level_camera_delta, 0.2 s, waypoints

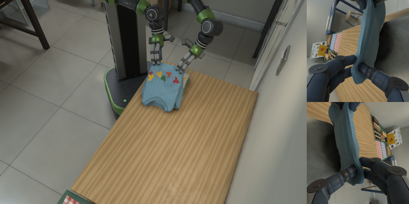R 13 858 862, -4 46 -89, -30 -85 -43, 0, tips 0 -7 141, 12 10 145, -12 11 145. L 122 857 814, -64 46 -62, 12 85 51, 0, tips 0 7 142, 12 -10 145, -12 -10 145. Base. Camera 1805, 0 81 59, 100 1 0

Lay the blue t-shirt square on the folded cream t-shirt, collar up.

R506513515500500500499t500522487i500479490m500479490 L506513515500500500500t500477486i500520490m500521490 B500500500
